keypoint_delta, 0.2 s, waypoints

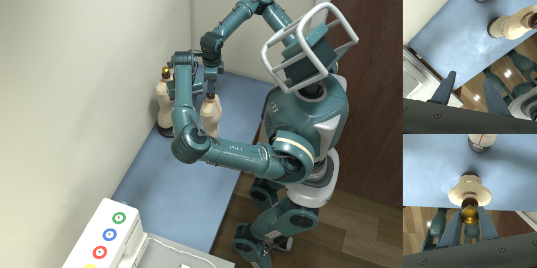R 39 1189 1192, 0 100 0, 8 0 100, 29. L -50 1121 1020, 1 100 0, 96 -1 29, 49. Base. Camera 1567, 0 78 63, 100 0 0

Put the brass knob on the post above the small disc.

R499504500503499528499499472 L501500500503500500494500499 B500500500
